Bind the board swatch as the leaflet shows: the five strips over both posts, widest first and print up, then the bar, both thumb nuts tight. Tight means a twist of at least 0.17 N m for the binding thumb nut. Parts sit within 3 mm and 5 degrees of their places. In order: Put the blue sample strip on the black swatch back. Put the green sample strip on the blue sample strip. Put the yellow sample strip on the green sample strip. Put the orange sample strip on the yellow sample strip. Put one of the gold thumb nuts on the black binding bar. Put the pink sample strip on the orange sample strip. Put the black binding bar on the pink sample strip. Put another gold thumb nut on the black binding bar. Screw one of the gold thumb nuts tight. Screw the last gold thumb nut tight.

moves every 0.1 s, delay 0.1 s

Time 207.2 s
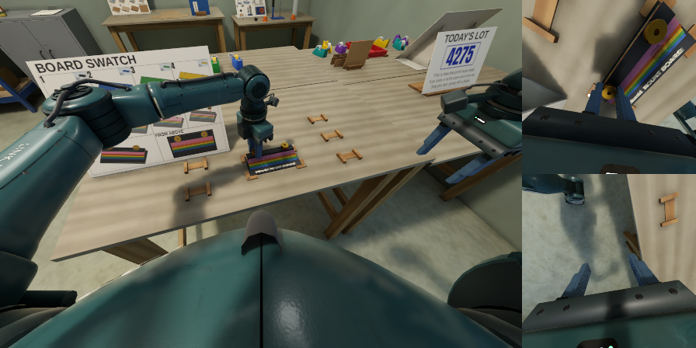C551 R590569312500600500480500598069e631527250 L493599352500600500552500414024e428541314 E500552

L501500500500556499500e499497500
L501500500500555499500
L501500500500555500500
L501500500500555500500
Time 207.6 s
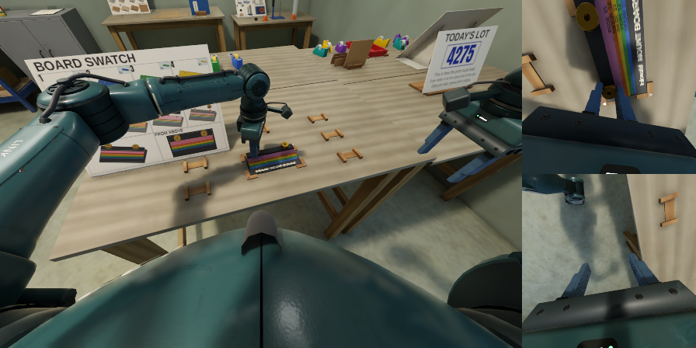C551 R590569312500600500481500598069e631527250 L493598352500600500472500404024e428540314 E500552

L501500500500556500500e500497500
L501500500499556500500
L500500500499555500500
L500500500500555500500
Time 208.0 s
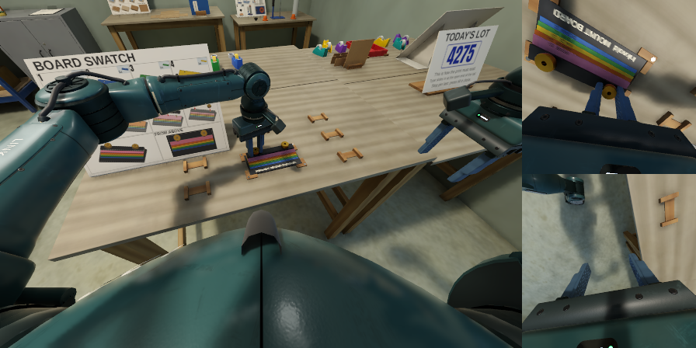C551 R590568312500600500481500598069e631527250 L493598352500600500410500456024e428539314 E500552

L500500500500556500500e500498500
L500500500500556500500
L500499500500555500500
L500499500499552500500
